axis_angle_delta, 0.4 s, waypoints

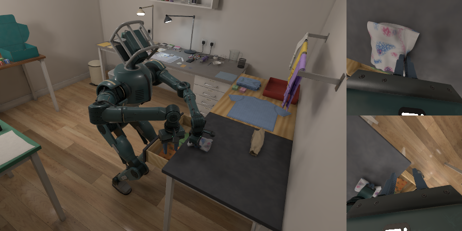R 499 -299 917, 1 1 -100, -58 -82 -1, 44. L 542 -54 782, 0 25 -97, -1 -97 -25, 6. Base. Camera 826 -914 1592, -39 73 -57, 86 51 6

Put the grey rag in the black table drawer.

right position: 0.0 0.0 0.0
left position: -0.2 2.0 3.9; rotation: 0.87 -0.05 -0.49 0.6; gripper: 0.1
base: 0.0 0.0 0.0
